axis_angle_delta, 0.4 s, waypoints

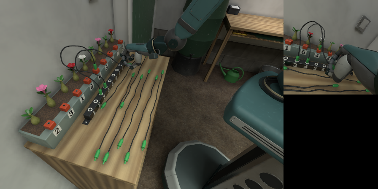R 540 286 966, 21 36 -91, 94 18 29, 0, tips 18 38 106, 19 51 108, 6 45 62. Base. Camera 112 580 1335, 50 -47 -72, -64 -77 6

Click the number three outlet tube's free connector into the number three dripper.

position: -6.1 8.8 2.3; rotation: 0.99 0.07 0.09 17.6; thumb: 0.2 1.4 -0.8; index: 0.3 -1.3 -0.9; middle: 0.0 -0.1 0.1
base: 0.0 0.0 0.0
